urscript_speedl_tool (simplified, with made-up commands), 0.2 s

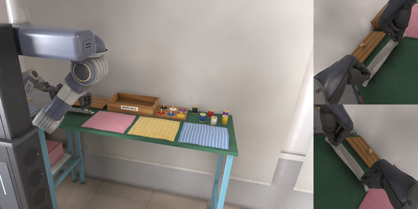R -420 573 1243, -1 100 7, -12 -7 99, 0, tips 15 40 126, 21 50 125, 4 49 127, -13 47 122, -28 49 109. L -585 573 1281, 4 100 6, -55 7 -83, 0, tips 14 -42 125, 22 -49 125, 4 -49 126, -13 -46 122, -28 -48 109. Base. Camera 631, 1 40 92, 100 -4 0

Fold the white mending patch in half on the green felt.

right: speedl(in_tool([-0.011, 0.027, -0.057, 0.06, 0.00, 0.00]), a=5)
right: rq_move(255)
right: set_thumb([0.000, 0.000, 0.000])
right: set_index([0.000, 0.000, 0.000])
right: set_middle([0.000, 0.000, 0.000])
right: set_ring([0.000, 0.000, 0.000])
right: set_little([0.000, 0.000, 0.000])
left: speedl(in_tool([-0.009, -0.024, -0.057, -0.04, 0.00, 0.00]), a=5)
left: rq_move(255)
left: set_thumb([0.000, 0.000, 0.000])
left: set_index([0.000, 0.000, 0.000])
left: set_middle([0.000, 0.000, 0.000])
left: set_ring([0.000, 0.000, 0.000])
left: set_little([0.000, 0.000, 0.000])
set_base([0.000, 0.000, 0.00])
